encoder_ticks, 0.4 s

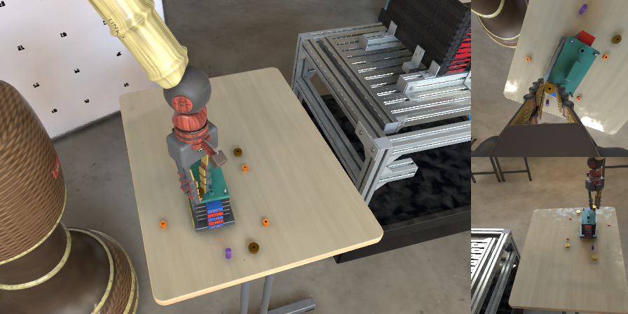R joints 19 20 39 90 0 30 -141, 541 -178 845, 0 0 -100, 85 52 0, 23. Torso joints 238. Camera 512 -713 1538, 14 66 -74, 98 -20 1
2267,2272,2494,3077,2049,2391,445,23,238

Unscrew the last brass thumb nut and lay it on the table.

2270,2255,2486,3086,2051,2408,443,18,238
